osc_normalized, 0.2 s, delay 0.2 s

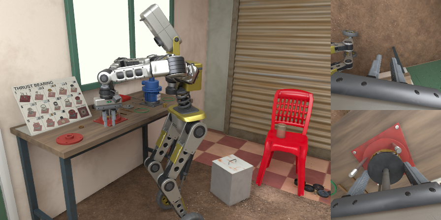R 388 -205 76, 0 0 -100, 97 26 0, 86. L 500 330 182, 0 0 -100, 100 1 0, 24. Base. Camera 709 1414 591, -38 -87 -31, -92 40 0

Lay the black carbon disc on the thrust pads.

[0.001, 0.000, -0.003, 0.000, 0.000, 0.000, -0.36, 0.000, 0.000, 0.000, 0.000, 0.000, 0.000, 0.57, 0.000, 0.000, 0.000]
